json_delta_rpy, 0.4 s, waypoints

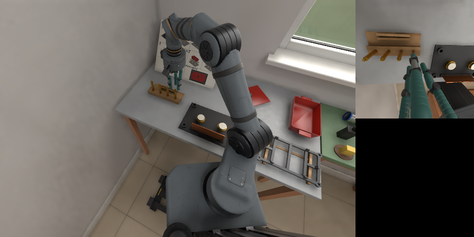R 582 138 928, 0 0 -100, 26 -96 0, 31. Base. Head -4 58. Camera 8 164 1519, 53 -4 -85, -7 -100 0

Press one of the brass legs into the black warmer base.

{"arm": {"position": {"x": 0.7, "y": -0.4, "z": -49.0}, "rotation": {"roll": 0.1, "pitch": -0.1, "yaw": 0.2}}, "head": {"pan": -0.1, "tilt": 0.0}}
